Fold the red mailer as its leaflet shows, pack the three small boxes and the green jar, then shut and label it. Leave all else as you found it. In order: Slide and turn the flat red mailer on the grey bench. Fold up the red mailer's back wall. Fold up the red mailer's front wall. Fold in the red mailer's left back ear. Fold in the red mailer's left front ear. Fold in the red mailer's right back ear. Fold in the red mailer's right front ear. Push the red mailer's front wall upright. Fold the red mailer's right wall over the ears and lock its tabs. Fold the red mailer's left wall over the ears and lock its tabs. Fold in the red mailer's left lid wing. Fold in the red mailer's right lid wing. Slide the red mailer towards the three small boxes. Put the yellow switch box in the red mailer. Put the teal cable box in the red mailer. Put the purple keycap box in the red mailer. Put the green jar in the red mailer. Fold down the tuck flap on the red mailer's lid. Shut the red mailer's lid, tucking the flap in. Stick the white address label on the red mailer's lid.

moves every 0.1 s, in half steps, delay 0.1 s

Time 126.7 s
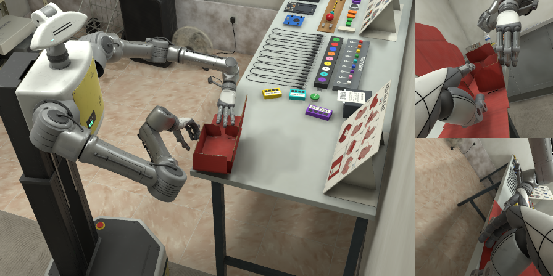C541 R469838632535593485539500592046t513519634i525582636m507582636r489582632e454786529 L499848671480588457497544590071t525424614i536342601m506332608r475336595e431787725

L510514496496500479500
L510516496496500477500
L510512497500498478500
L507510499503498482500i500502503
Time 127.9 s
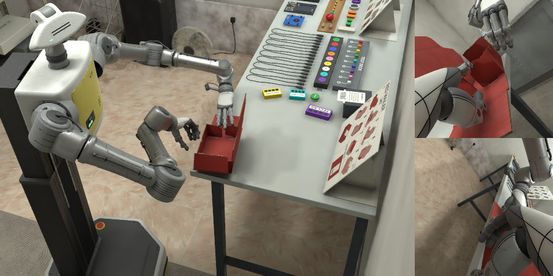C541 R467838632535593485539500592046t513519634i525582636m507582636r489583632e454787529 L505852670507589455507545589072t525424606i534339597m507332607r475336595e426791725

L497512501
R500498500
hold
R500498500
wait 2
R487486479507502514500t500498500i500503500m500503500r500502500 L495514502504500502500
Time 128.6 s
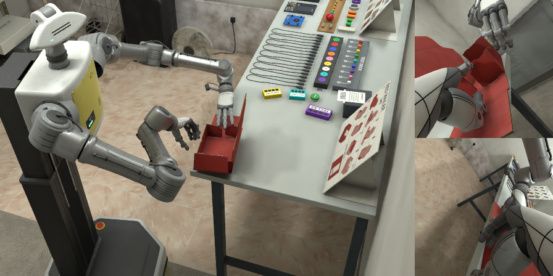C541 R467838632533593486539500592046t513519634i525582636m507582636r489583632e454786529 L505852670507589455508545589073t525425606i534339597m507331607r475336595e426791725

R474474459515502528500t499496500i500505500m500505500r500504500e497490434 L494514504505500504500
R473472446518502529500e491488416 L492514503504502506500t500498505
R478474443519502527500 L492514503504502506500t500495504
R480478442519502523500 L490514503506500507500t501492503
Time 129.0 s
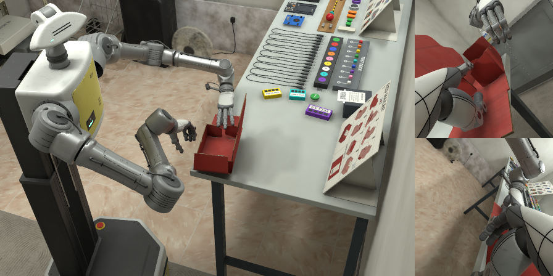C541 R461832621513599499541496591055t513516634i525587636m507587636r489587632e452785513 L504852671503589455506545589069t526420609i534339596m507331607r476335593e427791725

R480480438518500518500 L490512498506500507500
R482484432519500512500 Lt500499500
R484488429519500506500 Lt499505502m499500500r498504506
R486492419520498499500
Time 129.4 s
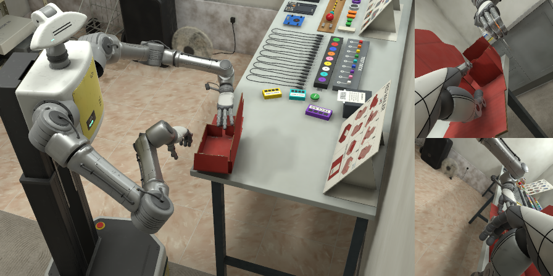C541 R457829607506599514541485590055t513515634i525587636m507587636r489587632e442785492 L503852670501589455505545589067t526418609i533338595m507331606r476334592e427791725

R488494409522496494500e416488388 Lt498512506r497504506
R493496400523498490500e399482383 Lt497513507
R502496399526498489500 L497510501t497513506m500500501
R511500416527496487500 Lt497513506
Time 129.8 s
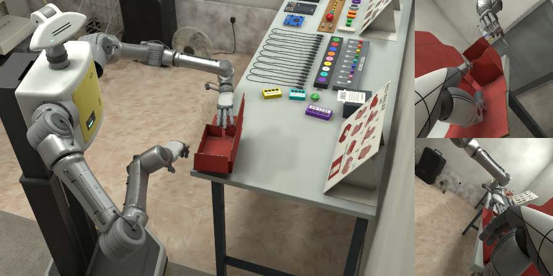C541 R456828589512595530538468587055t513515634i525587636m507587636r489587632e420781467 L503852670501589455505545589071t525422609i534339596m507331606r474335592e427791725

R521502437524496488500 Lt497513505m500501501r500503505
R533504462523496490500 Lt498510504
R543506479523496490500
R554510483523494492500
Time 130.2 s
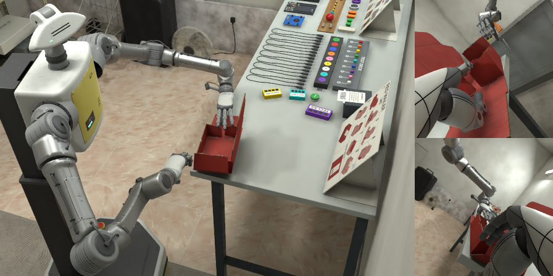C541 R465828579519585549530447579055t513515634i525587636m507587636r489587632e409780459 L503852670501590456505544590073t525424605i534339596m507332607r475335592e427791725

R565510483521492491500
R572512482520492493500
R570512483518492494500
R543506490510496496500
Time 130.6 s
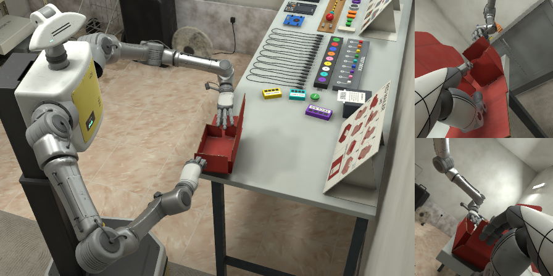C541 R480830575519576562522435573055t513515634i525587636m507587636r489587632e415778462 L503852670501590456505544590073t525424604i534339596m507332607r475335592e427791725

R514502497
hold
hold
R499498502500500500500
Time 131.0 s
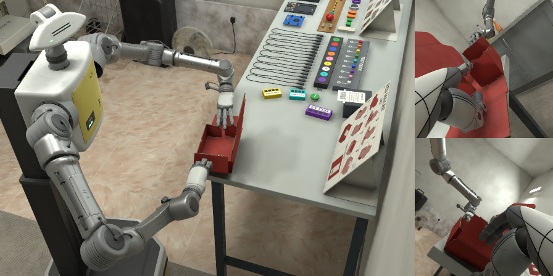C541 R480830575520575563522434572055t513515634i525587636m507587636r489587632e416778462 L503852670501590456505544590073t525424604i534339596m507332607r475335592e427791725

hold
R508498516
R524494542503496499500
R530486564
R525482575496498500500
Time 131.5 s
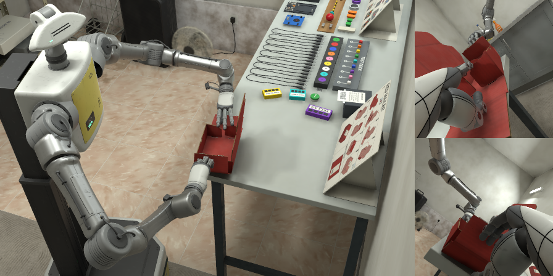C541 R483829581519575564521433572055t513515634i525587636m507587636r489587632e422780468 L503852670501590456505544590073t525424604i534339596m507332607r475335593e427790725

R518486577493500501500
R514500571
R510508549
R504504521
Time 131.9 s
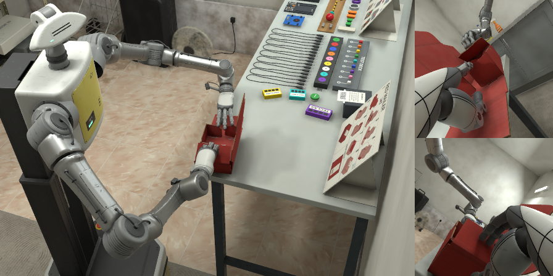C541 R487828596518577562521436574055t513515634i525587636m507587636r489587632e430784477 L503852670501590456505544590073t525424605i534339596m507332607r475335592e427791725

hold
R497500501
hold
hold
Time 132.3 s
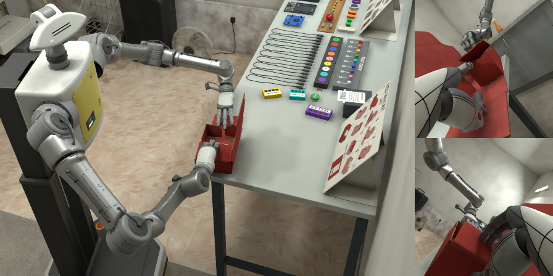C541 R488828598518576562521436573055t513515634i525587636m507587636r489587632e430784477 L503852670501590456505544590073t525425604i534339596m507332607r475335593e427791725

Rm500500499
hold
R499502502
hold
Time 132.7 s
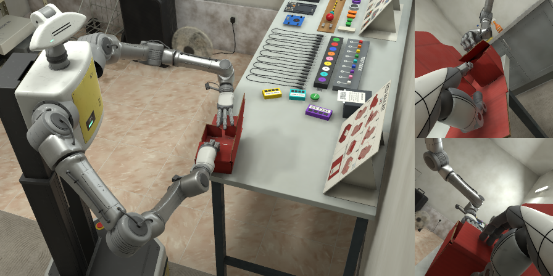C541 R488829598518576562521435573055t513515634i525587636m507587635r489587632e430785477 L503852670501590456505544590073t525425604i534339596m507332607r475335593e427791725

R499500502m500500501
hold
R499500502497500501500
R501508507488500504500
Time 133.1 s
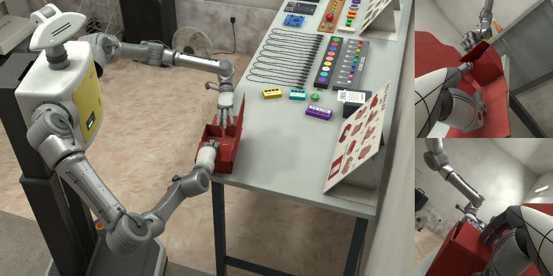C541 R488829598518577561521436574055t513515634i525587636m507587635r489587632e430784478 L503852670501590456505544590073t525425604i534339596m507332607r475335593e427790725

R503516514478500506500
R505520519475500507500
R505522519478500506500
R503514510486500503500
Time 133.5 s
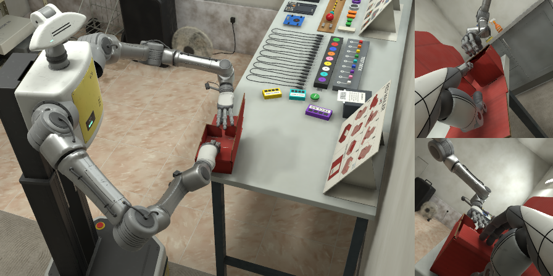C541 R488833601514586548524450583056t513515634i525587636m507587636r489587632e439778482 L503852670501590456505544590073t525424604i534339596m507332607r475335593e427790725

L497514503
R500500500
hold
Ri500499500m499499499
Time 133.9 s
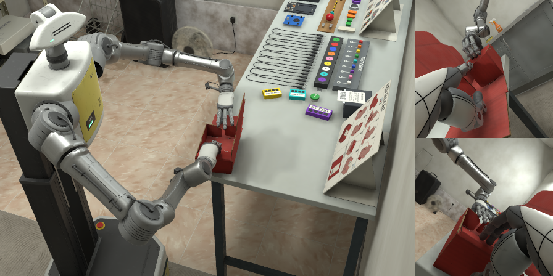C541 R488834601514587546524452584056t513515634i525587636m507587636r489587632e440777482 L503852670501590456505544590073t525425605i534339596m507332607r475335593e427791725

hold
R499502502495500502500
R499504502487500505500
R499508502480500507500
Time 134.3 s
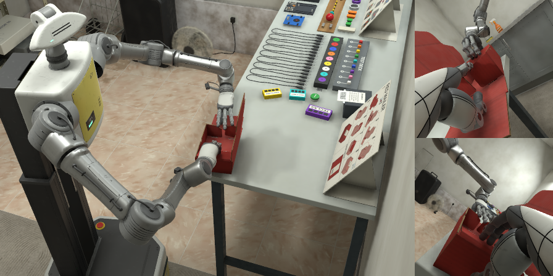C541 R488834601512590543525456586055t513515634i525587636m506587635r489587632e442774483 L503852670501590456505544590073t525425605i534339596m507332607r475335593e427791725

R498512499475500507500
R499516497471500508500m501499501
R499522497466500510500
R499522502463500511500
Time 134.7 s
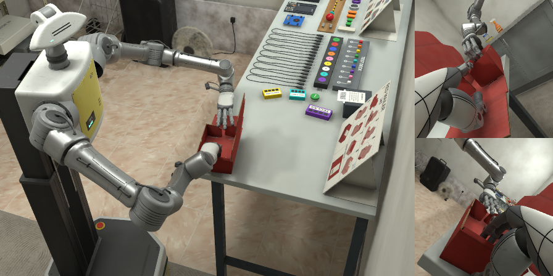C541 R488838600508596526527473592055t513515634i525587636m506587635r489587632e452760489 L503852670501590456505544590073t525425605i534339596m507332607r475335593e427790725

R501520503466498510500
R499516502471498508500i500500499
R501512498478500506500
R501508498
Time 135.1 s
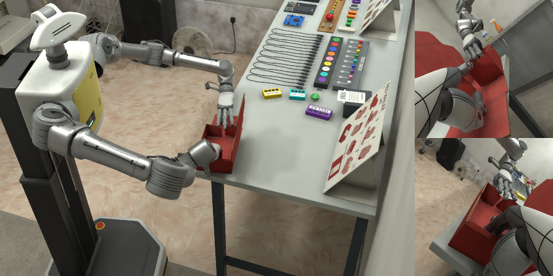C541 R488842599500600502527498596055t513515634i525586635m507587636r489587632e462746502 L503852670501590456505544590073t525424604i534339596m507332607r475335593e427790726

R499502497496500500500i500500501
R498500499i500500501
hold
Rt501508500i500492500m500501500r500492500
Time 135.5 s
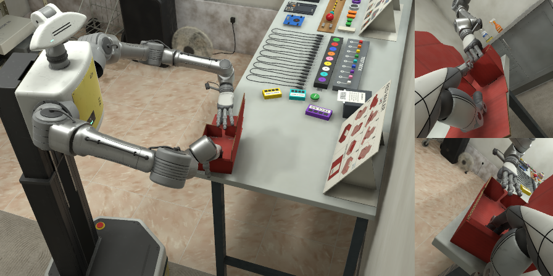C541 R488843599500600500527500596055t513515634i525587636m507587636r489587632e463745504 L503852670501590456505544590073t525424604i534339596m507332607r475335593e427790726

Rt504523501i503491502r499489501
Rt505530497i501498500m499500500r500497499
Rt508540486i499505499m500488500r500505499
Rt508539481i498491498r501491499
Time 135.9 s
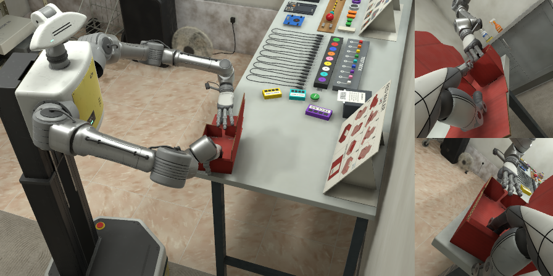C541 R488843599500600500527500596023t518545631i526583636m506585636r488584632e463745504 L503852670501590456505544590073t525424604i534339596m507332607r475335593e427790726

Rt508535477i501490501m500483495r499488500
Rt508533473m499483494
Rt508532472m499485495
Rt508531470
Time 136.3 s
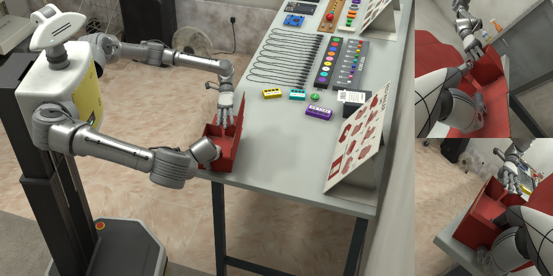C541 R488843598500600500527500596005t520556626i527577637m507577635r488578632e462745503 L503851670501590456505544590075t525426606i534339597m507332607r475335593e427790726

Ri500495499
Rr500494499
hold
hold
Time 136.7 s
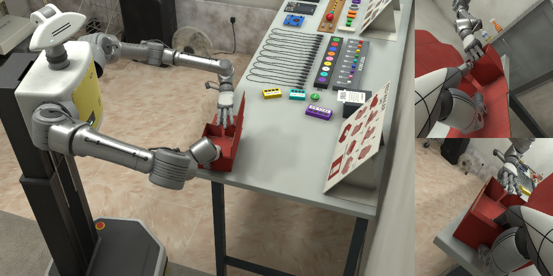C541 R488843598500600501527499596004t520557624i527578637m507576635r488577632e462745503 L503851670501590456505544590075t525427606i535339597m507332607r475335593e427790726

hold
R500500506t505520485i500497500m499490497
hold
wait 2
Rt505521484
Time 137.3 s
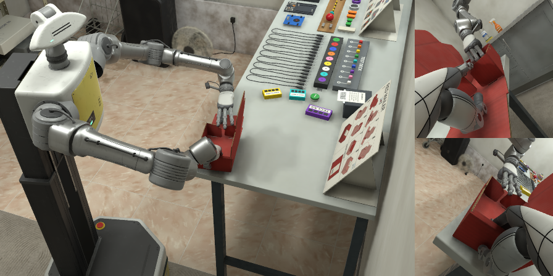C541 R488843598500600501527499596004t520555625i527577637m506576635r488577632e462745503 L503851671501590456505544590074t525426606i535340597m507332607r475335594e427790726

R500502504t504518487m500491497r500496499
Re504496510 L496510498t501492502e506494496
Re502496512 L496502498t502488500e506484496
Re500496511 L496490498t503485497e504478495
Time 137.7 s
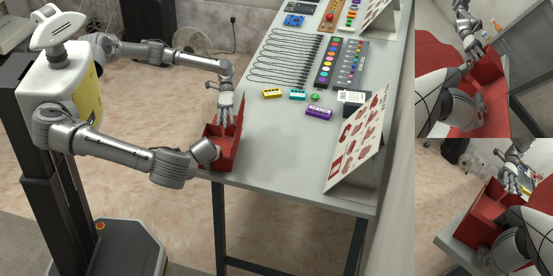C541 R488843599500600501527499596005t520555625i527577637m507576635r488577632e462745503 L503851671501590456505544590069t526421608i534340597m507332607r475335594e427788726

R497500501e500496511 L496476498t501495500e503472497
Re499496508 L494468498t499504505e505468498
R495498496500500500500e501500503 L497502497500500500500t498509506e506506492
Re504502502 L499518497t498507505e507526494
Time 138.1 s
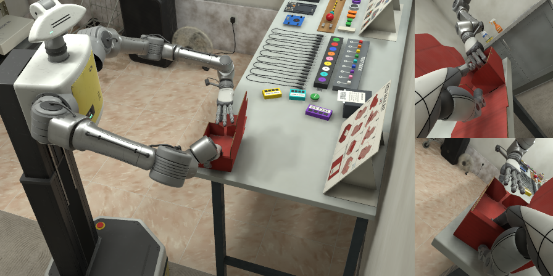C541 R488843599500600501526499596004t520556624i527578637m507576635r488576632e462744503 L503850670501590456505543590067t525420611i536341599m507332607r474338597e427785725

Lt499505504
R500496500
hold
Rt504517487 Lt500501501
